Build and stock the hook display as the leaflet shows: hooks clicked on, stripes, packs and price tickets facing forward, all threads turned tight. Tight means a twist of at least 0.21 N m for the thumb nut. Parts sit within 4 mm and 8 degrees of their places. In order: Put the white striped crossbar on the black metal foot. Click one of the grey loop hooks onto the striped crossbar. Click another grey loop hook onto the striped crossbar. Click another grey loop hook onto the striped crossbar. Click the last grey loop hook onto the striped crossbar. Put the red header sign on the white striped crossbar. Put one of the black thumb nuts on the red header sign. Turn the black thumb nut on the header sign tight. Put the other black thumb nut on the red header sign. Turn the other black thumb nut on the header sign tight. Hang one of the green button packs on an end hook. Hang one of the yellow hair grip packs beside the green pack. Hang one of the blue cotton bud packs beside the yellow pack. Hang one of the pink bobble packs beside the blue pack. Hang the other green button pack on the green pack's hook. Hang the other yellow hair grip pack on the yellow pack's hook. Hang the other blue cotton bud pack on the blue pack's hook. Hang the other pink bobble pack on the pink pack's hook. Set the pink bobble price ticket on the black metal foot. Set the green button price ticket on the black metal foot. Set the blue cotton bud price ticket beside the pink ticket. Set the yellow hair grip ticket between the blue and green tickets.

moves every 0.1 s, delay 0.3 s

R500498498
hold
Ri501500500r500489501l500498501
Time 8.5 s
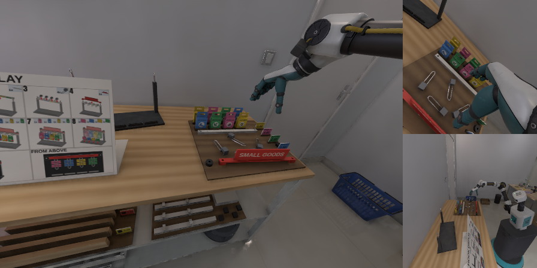C535 R564542364500600500455500589096t515488623i521606624m504606625r487607622l472604602e592499264 E472519

Ri502500500m501500500r500458494l502476507
Rm502500500r502436467l506446496
Rm502500500r503447447l507438468
Ri501500500r502475452l504460454
hold
Rl501500485
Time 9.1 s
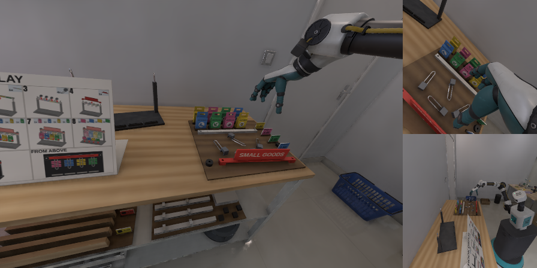C535 R564542364500600500455500589096t515488623i523605624m505606625r488552605l476565606e592499264 E472519

Rr500500498l501500497
R499497498l501500498
R499492498e500495501
R500487497501500500500r500500499l500500498e500489500
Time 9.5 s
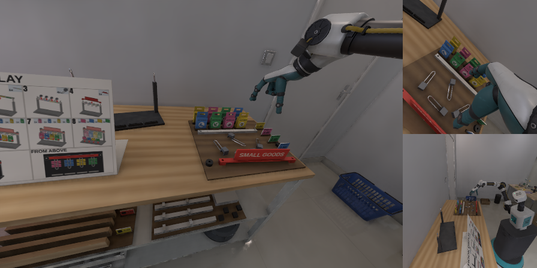C535 R564542364500600500455500589096t515488623i524605624m506606625r490540567l478539563e592499264 E472519

R501482497l500500498e500483500
R500481497e498480501
R500476498e496475501
R499474498e495473501
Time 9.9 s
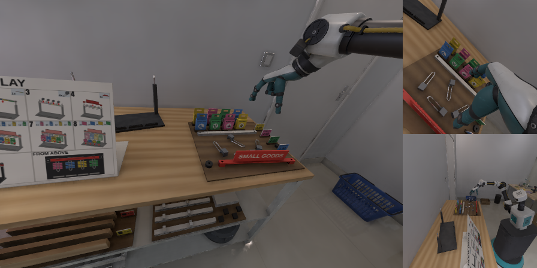C534 R563542365500600501455500589096t515488623i524605624m506606625r490540566l479539561e591499265 E472519

R499472498e494472501
R499474498e495474501
R500477499e497477501
R500478499e498478501
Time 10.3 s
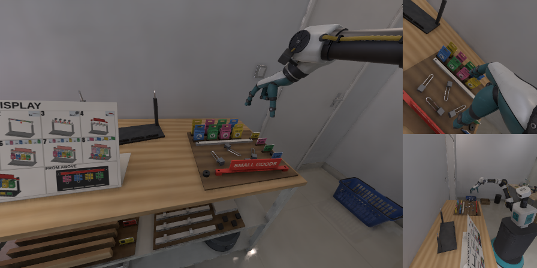C532 R559543372500600501455499589096t515488623i524605624m506606625r490540566l478539560e585498271 E472519

R499477499e497478501
R499478499e498478501
R499478498e498478501
R499477498e498478501
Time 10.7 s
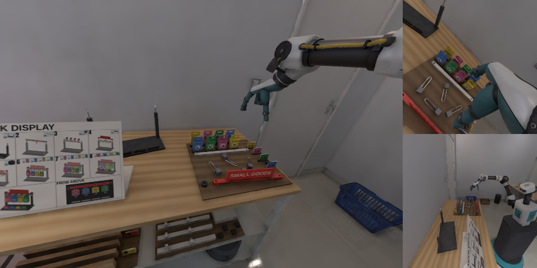C529 R556546378500600500454500589096t515488623i524605624m506606625r490540566l478539560e579499277 E472519

R499478499e498479501
R500477499e497479502
R499478499e498480502
R499479499e499480501
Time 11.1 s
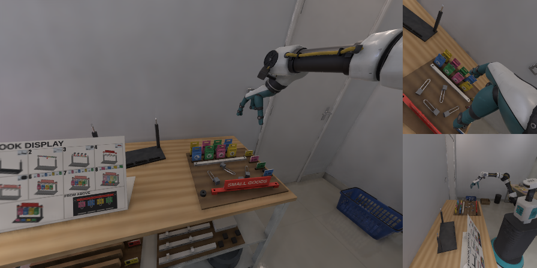C527 R552548383500600500454500589096t515488623i524605624m506606625r490540566l478539560e575500282 E472519

R499478499e498479501
R499476498e498479501
R499477498e498480501
R499480499e499481502
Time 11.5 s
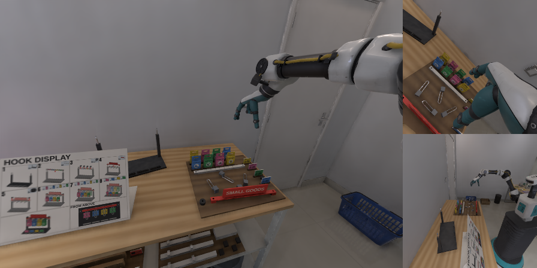C525 R550549388500600501454499589096t515488623i524605624m506606625r490540566l478539560e571501287 E472519

R499478499e498481502
R500478499e499481502
R500479498e499481502
R499479498e499481502
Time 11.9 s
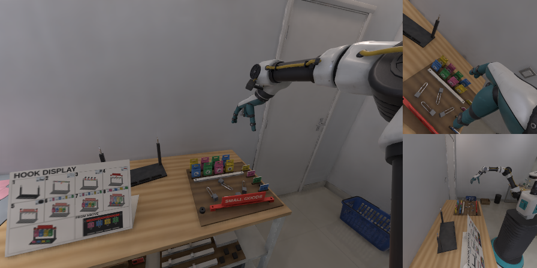C523 R548551392500600500454500589096t515488623i524605624m506606625r490540566l478539560e567502291 E472519

R499479499e499481502
R499479499e499481502
R499479499e499481502
R499479498e499481502
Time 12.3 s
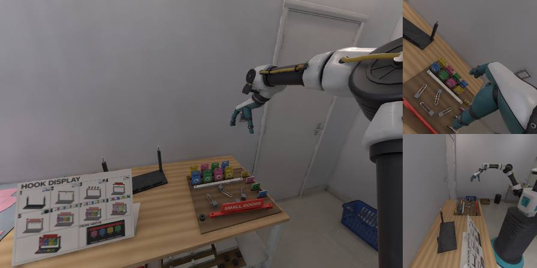C522 R546552395500600500454500589096t515488623i524605624m506606625r490540566l478539560e565503294 E472519

R499479498e499481502
R499481498500500500500e500481502
R499485499e502482503
R499490499e502488503
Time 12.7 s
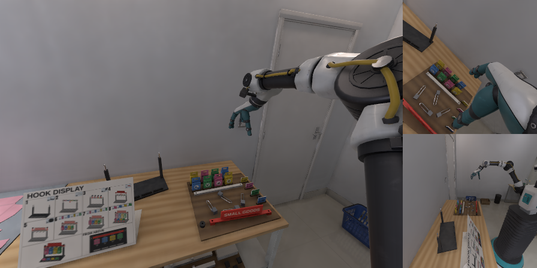C521 R545553397500600500454500589096t515488623i524605624m506606625r490540566l478539560e563504296 E472519

Re501495502
R499499498
hold
hold
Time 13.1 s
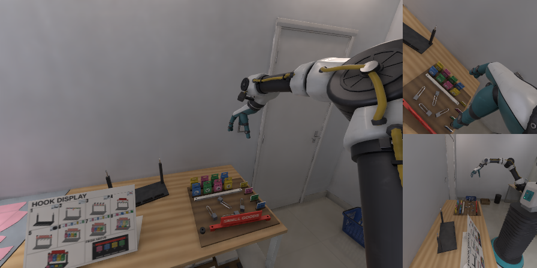C521 R544556399500600500454500589096t515488623i524605624m506606625r490540566l478539560e563506298 E472519

hold
hold
B500498503
B502491511
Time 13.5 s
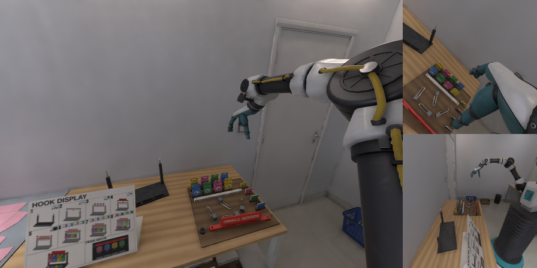C521 R544556399500600500454500589096t515488623i524605624m506606625r490540566l478539560e563506298 E472519

B504483523
B506475534
R502501503499500500500 B507467543
B509461551
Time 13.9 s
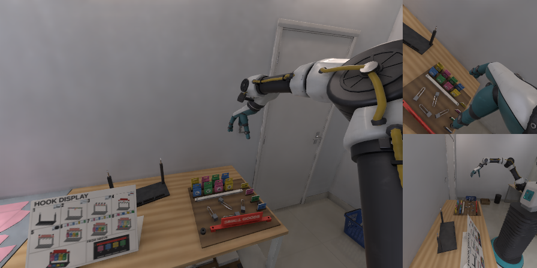C520 R544555399500600501454499589096t515488623i524605624m506606625r490540566l478539560e564506301 E472519

B511455560
B513451566
B514449569
B513449569
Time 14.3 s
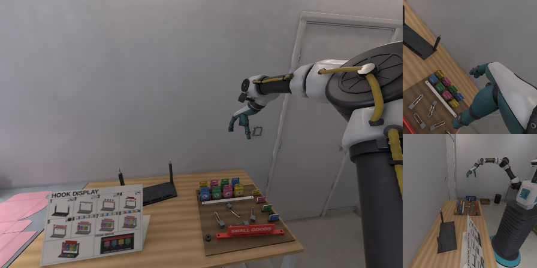C521 R545556399500600500454500589096t515488623i524605624m506606625r490540566l478539560e563506303 E472519

B513449570
B513449569
B512453563
B511457558
